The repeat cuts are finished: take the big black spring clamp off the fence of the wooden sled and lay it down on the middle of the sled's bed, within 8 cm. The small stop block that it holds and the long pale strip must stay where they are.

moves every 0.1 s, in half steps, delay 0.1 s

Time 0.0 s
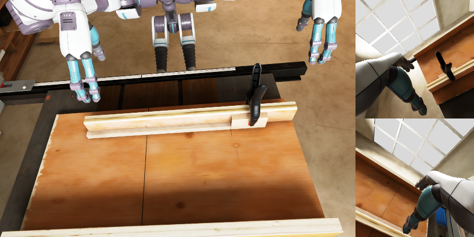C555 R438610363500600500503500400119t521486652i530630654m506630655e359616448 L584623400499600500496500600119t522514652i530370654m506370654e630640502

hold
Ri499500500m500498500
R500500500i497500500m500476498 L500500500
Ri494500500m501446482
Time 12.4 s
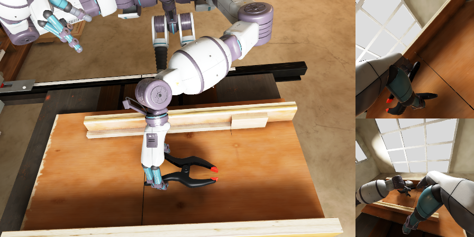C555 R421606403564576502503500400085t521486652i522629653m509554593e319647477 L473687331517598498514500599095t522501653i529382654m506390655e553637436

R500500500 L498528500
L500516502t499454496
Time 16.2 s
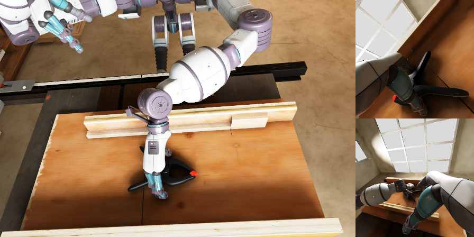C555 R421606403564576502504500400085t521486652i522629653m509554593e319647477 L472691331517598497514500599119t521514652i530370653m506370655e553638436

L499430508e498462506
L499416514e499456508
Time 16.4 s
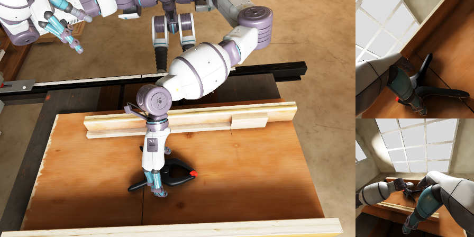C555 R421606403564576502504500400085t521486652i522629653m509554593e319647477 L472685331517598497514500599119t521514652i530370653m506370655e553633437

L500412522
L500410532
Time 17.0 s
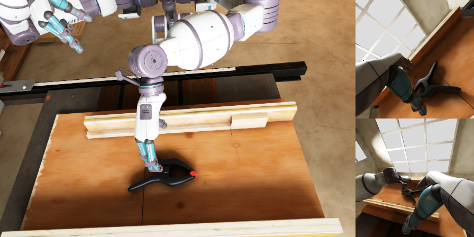C555 R421606403564576502504500400085t521486652i522629653m509554593e319647477 L472658343517598497514501599119t521514652i530370653m506370654e558620441

L500472530
L499488516
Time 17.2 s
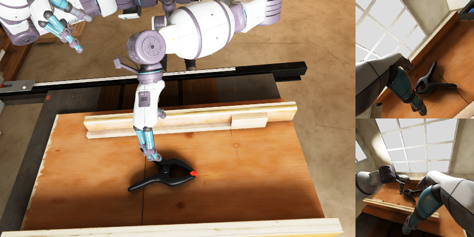C555 R421606403564576502504500400085t521486652i522629653m509554593e319647477 L472654347517598497514501599119t521514652i530370653m506370654e559618442

hold
hold
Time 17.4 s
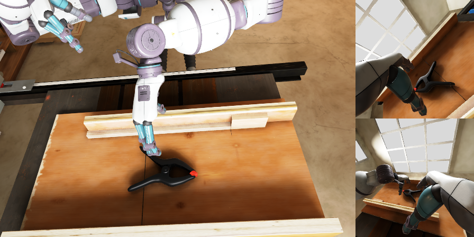C555 R421606403564576502504500400085t521486652i522629653m509554593e319647477 L472653349517598497514501599119t521514652i530370653m506370654e559618443

hold
hold
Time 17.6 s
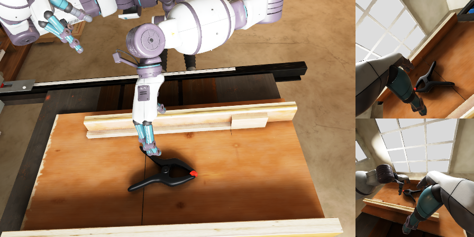C555 R421606403564576502504500400085t521486652i522629653m509554593e319647477 L472653348517598497514500599119t521514652i530370653m506370654e559618443

hold
L500500500
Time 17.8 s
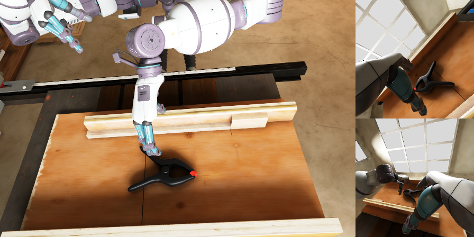C555 R421606403564576502504500400085t521486652i522629653m509554593e319647477 L472653348517598497514500599119t521514652i530370653m506370654e559618443

hold
hold
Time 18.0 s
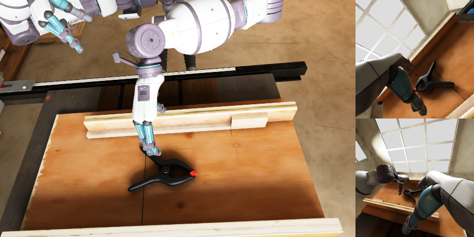C555 R421606403564576502504500400085t521486652i522629653m509554593e319647477 L472653348517598497514500599119t521514652i530370653m506370654e559618443

hold
hold
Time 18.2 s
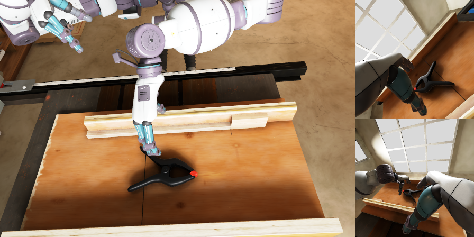C555 R421606403564576502504500400085t521486652i522629653m509554593e319647477 L472653348517598497514500599119t521514652i530370653m506370654e559618443

hold
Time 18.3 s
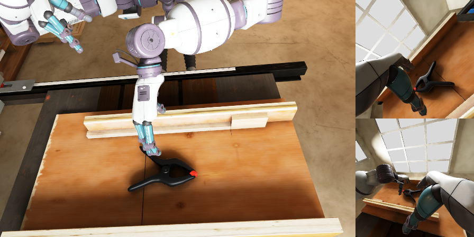C555 R421606403564576502504500400085t521486652i522629653m509554593e319647477 L472653348517598497514500599119t521514652i530370653m506370654e559618443

hold
hold
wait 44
done
